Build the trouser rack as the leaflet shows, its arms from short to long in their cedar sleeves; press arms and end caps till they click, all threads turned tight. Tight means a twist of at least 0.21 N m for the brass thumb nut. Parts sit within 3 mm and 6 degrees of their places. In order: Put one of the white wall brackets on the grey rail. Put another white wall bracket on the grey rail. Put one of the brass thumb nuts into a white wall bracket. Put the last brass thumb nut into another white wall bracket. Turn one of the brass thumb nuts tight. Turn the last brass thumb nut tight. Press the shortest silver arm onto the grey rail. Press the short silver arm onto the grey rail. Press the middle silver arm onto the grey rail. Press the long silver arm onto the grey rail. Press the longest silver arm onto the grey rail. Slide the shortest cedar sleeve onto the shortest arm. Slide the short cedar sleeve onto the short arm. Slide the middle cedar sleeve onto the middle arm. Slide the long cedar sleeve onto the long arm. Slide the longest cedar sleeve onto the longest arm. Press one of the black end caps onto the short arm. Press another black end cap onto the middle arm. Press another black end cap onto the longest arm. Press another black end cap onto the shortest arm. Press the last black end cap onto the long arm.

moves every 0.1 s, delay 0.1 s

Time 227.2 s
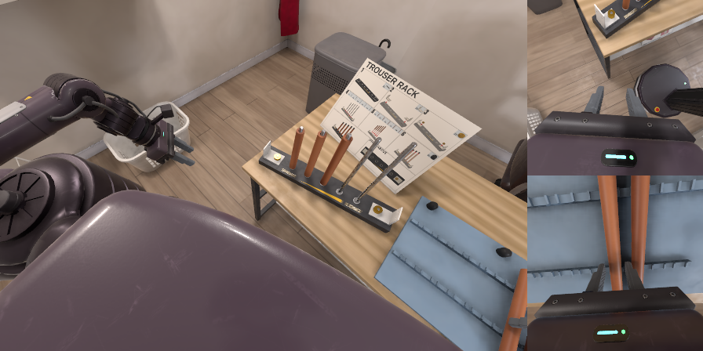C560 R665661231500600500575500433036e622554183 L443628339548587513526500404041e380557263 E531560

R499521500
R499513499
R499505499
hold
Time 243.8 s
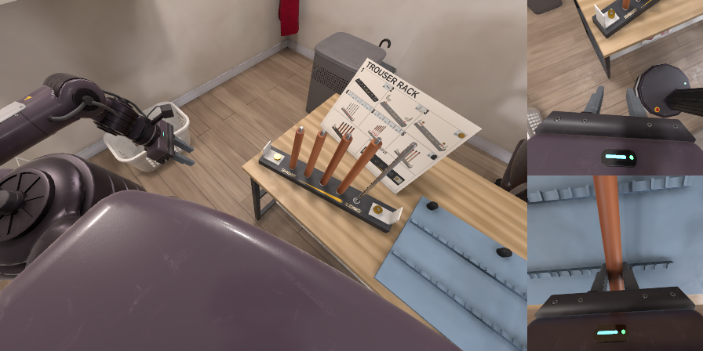C560 R672660223501600500575500433025e622554182 L443628339548587513526500404041e380557263 E531560

R488468524510497491500
R485467531512494490500
R482465538513491490500e486490476
R480464544514490490500e487495479
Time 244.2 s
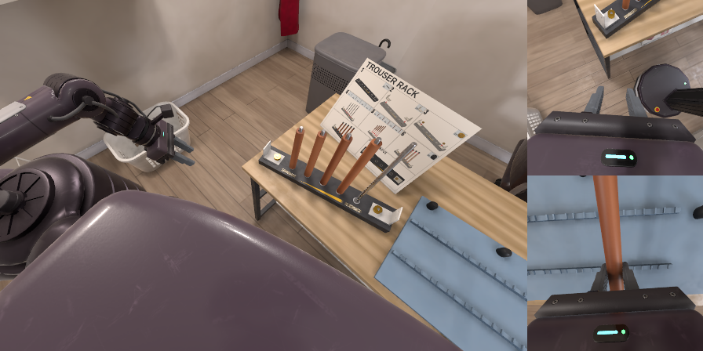C560 R666644236514598517579499439025e615546168 L443628339548587513526500404041e380557263 E531560

R478464547515489490500
R477465548516489490500
R476465548516490491500
R475465548516490492500
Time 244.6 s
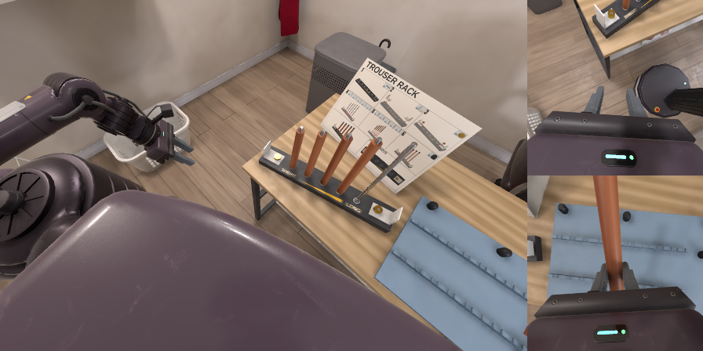C560 R656628257523588542588499452025e611545162 L444628339548587513526500404041e380557263 E531560

R473465548516490493500
R473464547516490494500
R472464546515490494500
R470464545515490494500
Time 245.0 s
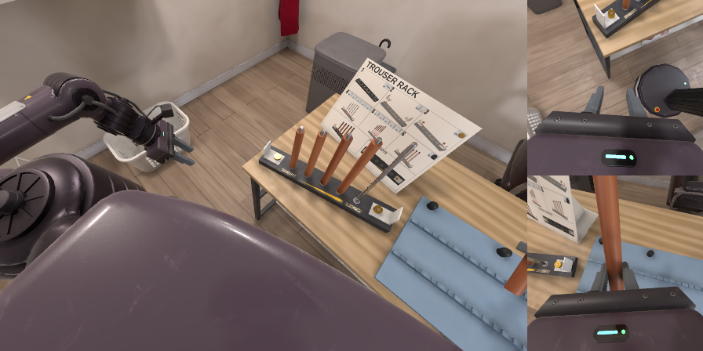C560 R644613278523573564594500466025e611545162 L444628339548587513526500404041e380557263 E531560

R468463543516490495500
R467462541516491496500
R466462539516491497500
R464461538516491497500
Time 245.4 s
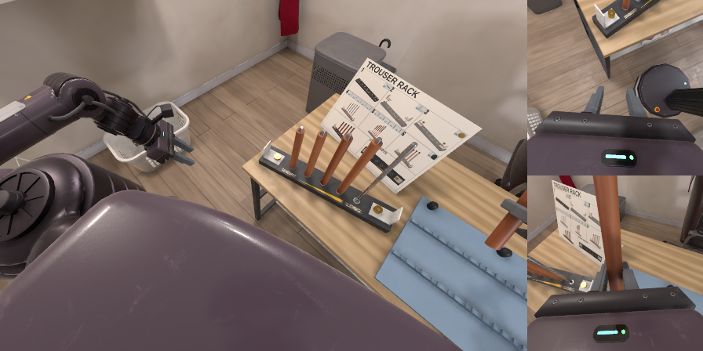C560 R630596297517554582598500480025e614546166 L444628339548587513526500404041e380557263 E531560

R463460536515491497500
R462460533515492498500
R460460530516492499500
R459459527516493499500
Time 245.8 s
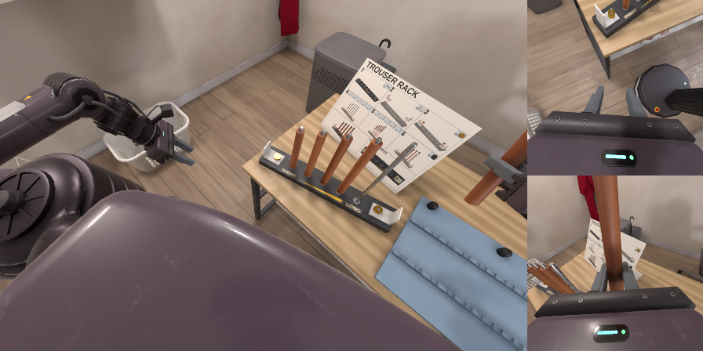C560 R615581311508536593600500491025e617547171 L444628339548587513526500404041e380557263 E531560

R458459524515495499500
R457461521515496499500e513504526
R459466516514498500500e512503528
R464472511513499500500
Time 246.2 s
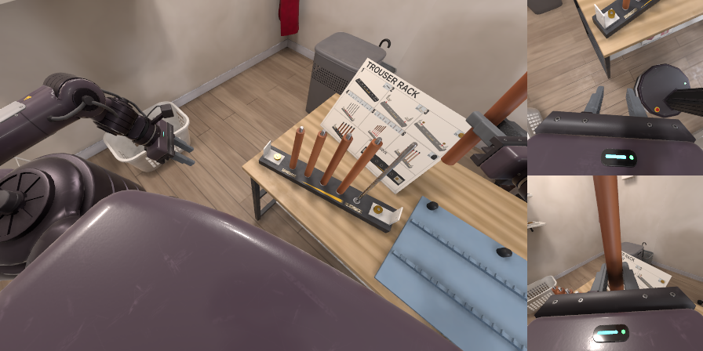C560 R596564322500513599600500500025e622550181 L444628339548587513526500404041e380557263 E531560

R471483506509500500500
R478493503504500500500
R487501501
R494506499
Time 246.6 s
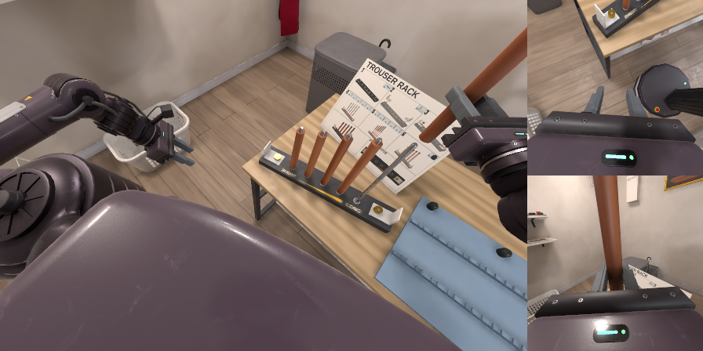C560 R583556325500500600600500500025e625552190 L444628338548587513526500404041e380557262 E531560

hold
hold
hold
hold
hold
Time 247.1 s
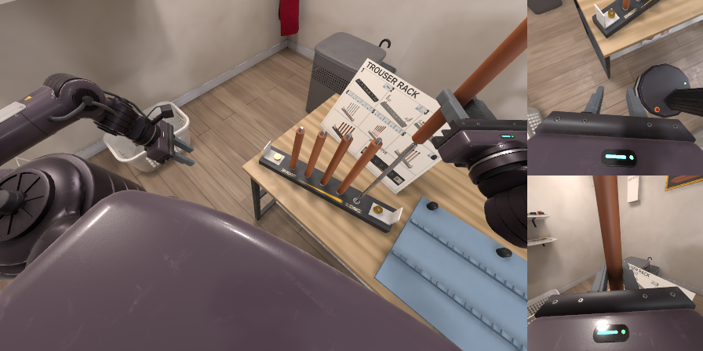C560 R581558326500500600600500500025e625553192 L444628338548587513526500404041e380557263 E531560

R501500498
hold
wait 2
R500502498
R501504498
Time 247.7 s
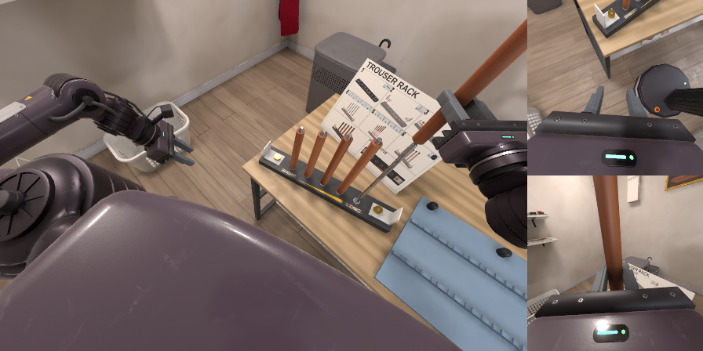C560 R582558325500500600600500500025e625553191 L444628338548587513526500404041e380557263 E531560

R501505498
R501504498
R501504499
R500505499
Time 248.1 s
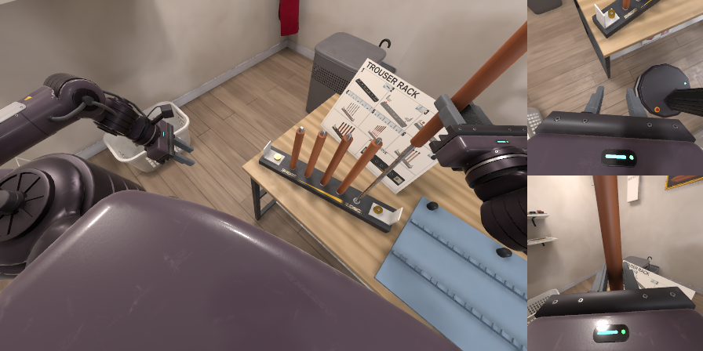C560 R582561325500500600600500500025e625554191 L444628338548587513526500404041e380557263 E531560

R500505499
R500504498
R500503498
hold
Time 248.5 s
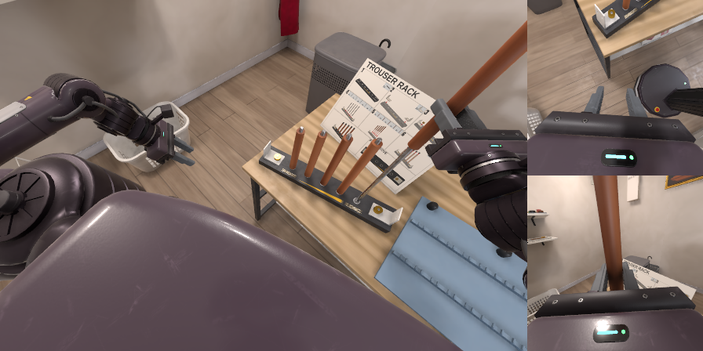C560 R582563325500500600600500500025e625554192 L444628338548587513526500403041e380557263 E531560

hold
hold
R500508499
R500518499
R501527499
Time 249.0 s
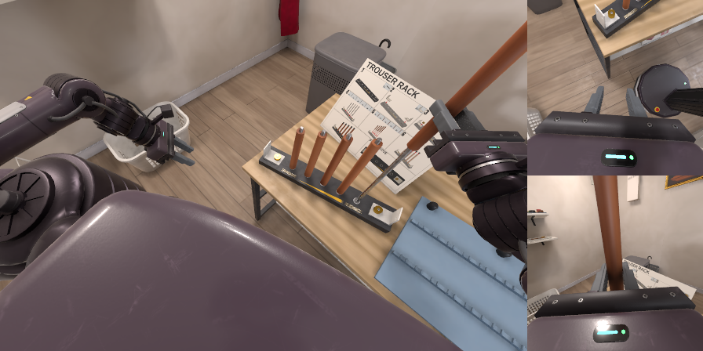C560 R582565325500501600600500500025e625555192 L444628338548587513526500404041e380557263 E531560

R500534498
R500543498e500516514
R500550499501501500500e501517518
R500553499
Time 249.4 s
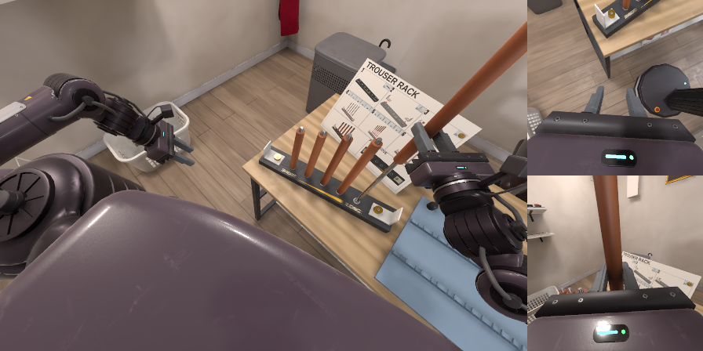C560 R582580325500500600600500500025e625560196 L444628339548587513526500404041e380557263 E531560

R500553499
R500553499
R500553498
R500553498
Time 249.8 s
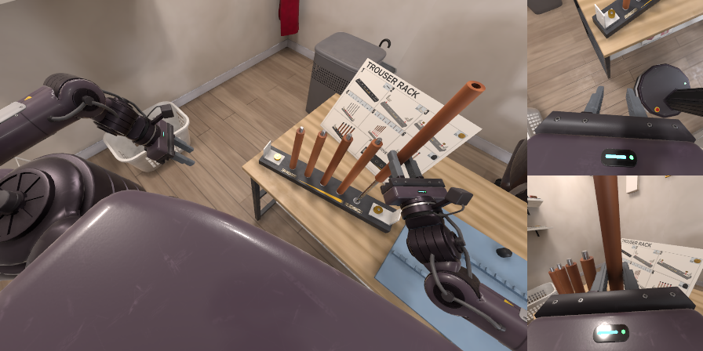C560 R582607325500500600600500500025e623574205 L444628338548587513526500404041e380557262 E531560

R500552499e491524518
R500548499
R500542499
R500533498499500500500
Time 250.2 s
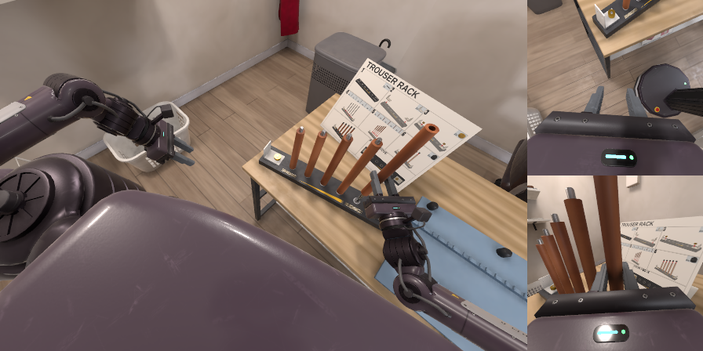C560 R582626325500499600600500500025e619582210 L444628338548587513526500404041e380557262 E531560

R500523499
R500515499
R501511499
R501507499
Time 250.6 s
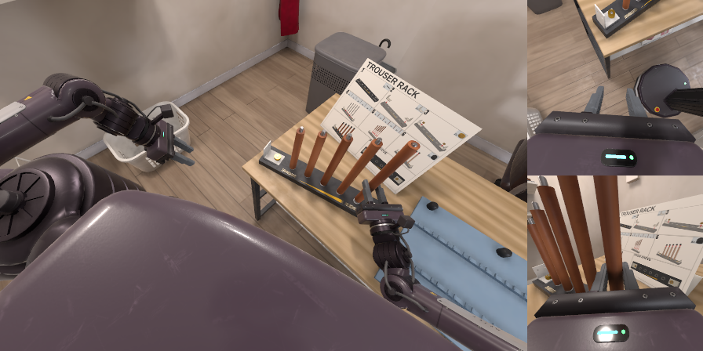C560 R582639325500500600600500500025e615589213 L444628338548587513526500404041e380557262 E531560

R500504499
R500502499
hold
hold
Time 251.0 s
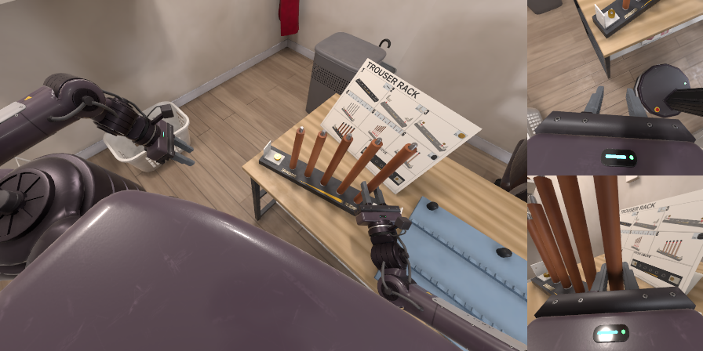C560 R582640325500500600600500500024e615590213 L444628338548587513526500404041e380557263 E531560

hold
R500500498500500500514
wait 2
R500500499
hold
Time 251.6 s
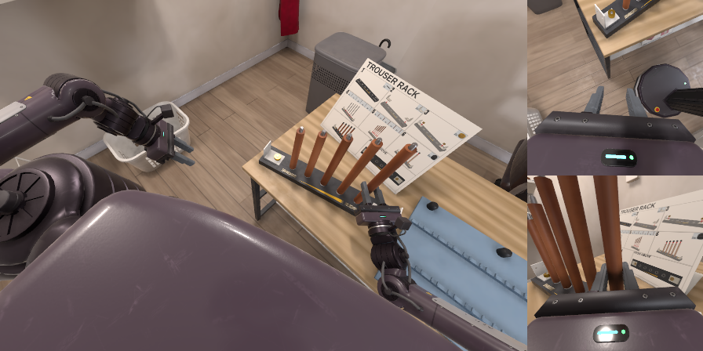C560 R582640325500500600600500500027e615590213 L444628338548587513526499404041e380557263 E531560

hold
hold
hold
R501499493e502497499
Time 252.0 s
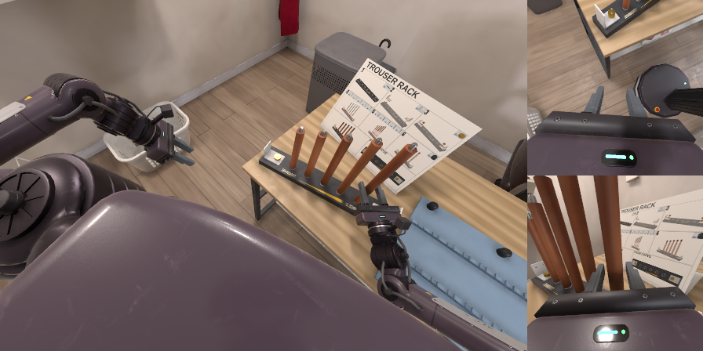C560 R582641325500500600600500500038e615590213 L444628338548587513526500404041e380557262 E531560

R500499485e503495495
R500500476
R502500469499500500503
R510503463495499500500
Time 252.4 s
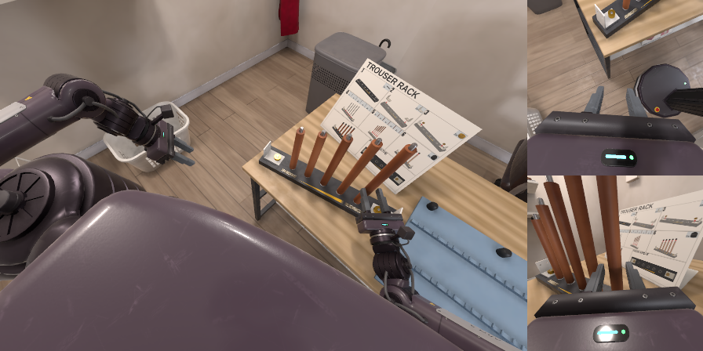C560 R582641316500501600600500500038e616587208 L444628338548587513526499403041e380557262 E531560

R520505460493499500500
R531509459491499500500
R538512458490498500500
R544512460490497500500e506466471
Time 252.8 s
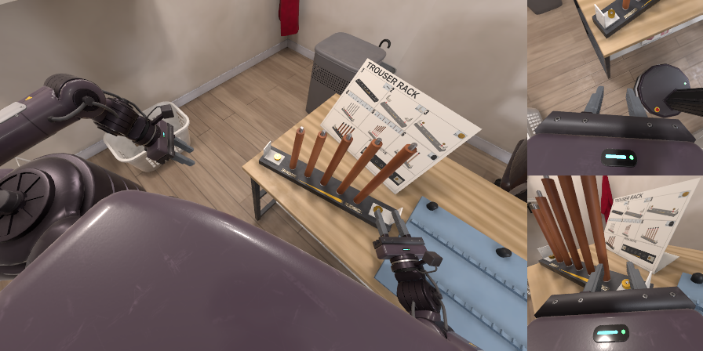C560 R593644301499513599600499501041e620579197 L444628339548587513526500403041e380557263 E531560

R545513461490497500500e503469474 L500499499
R546513462489498500500e500472476
R547513462489498500500
R547512463489497500500
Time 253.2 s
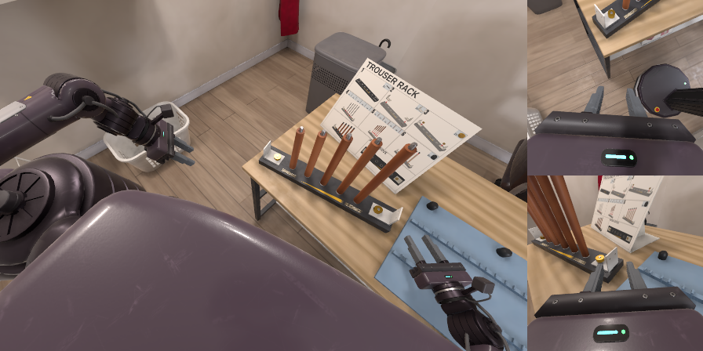C560 R613650284495529596600500505041e621564185 L444628339548587513526500403041e380557263 E531560

R547512462488498499500
R547511462488499499500
R546511461487499499500
R545510459487499499500
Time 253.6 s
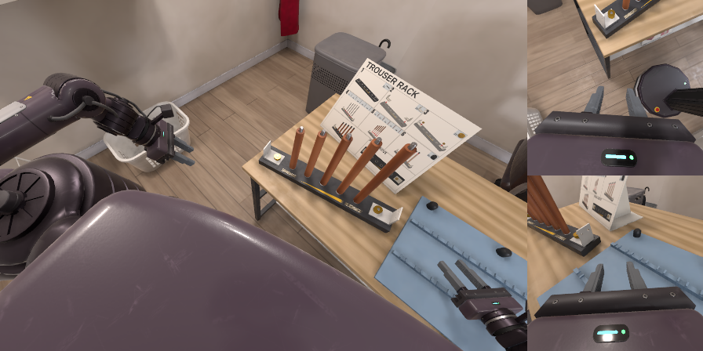C560 R634655268493545589600500508041e620556177 L444628339548587513526500404041e380557263 E531560

R545508458487499499500
R544506457487500499500
R543504455486501499500
R542503454486502499500
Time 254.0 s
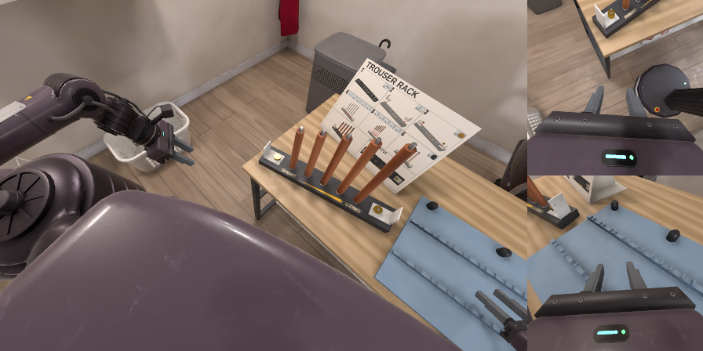C560 R655659249493562578600500509041e618552173 L443628339548587513526500404041e380557263 E531560

R541501453487503499500
R540500452487503499500
R539498452486504500500
R535496454487504500500
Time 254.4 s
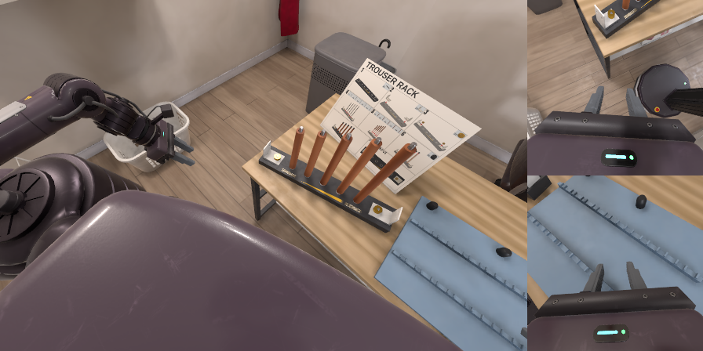C560 R674659229497577564600500504041e617551172 L443628339548587513526500404041e380557263 E531560

R532495458489503500500
R526495465491503500500
R520495474494502500500
R514496483497501499500
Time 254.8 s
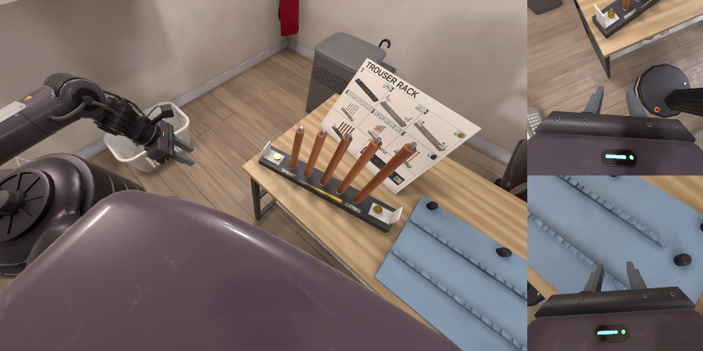C560 R687657212500586552600500499041e618552175 L443628339548587513526500404041e379557263 E531560

R508497490499501499500
R502498495
R500499498
hold
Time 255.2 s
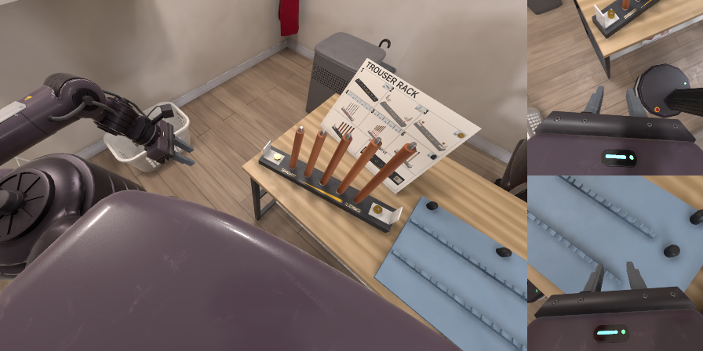C560 R691657208501586550600500498041e619554176 L443628339548587513526500403041e380557263 E531560

hold
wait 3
R498498501
hold
R499499500
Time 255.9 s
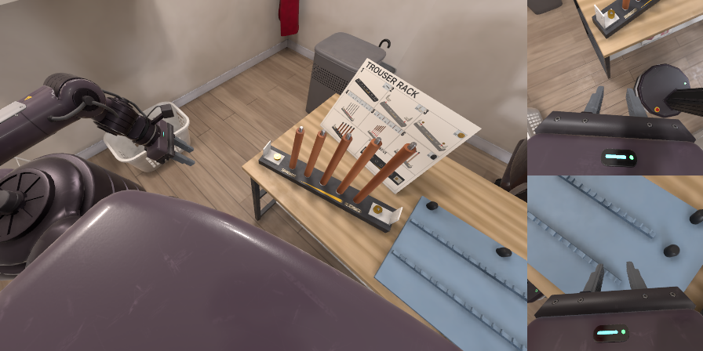C560 R690657208501586550600500498041e619554176 L443628339548587513526500404041e379557263 E531560

hold
hold
B503497500
B510489500
B521477500
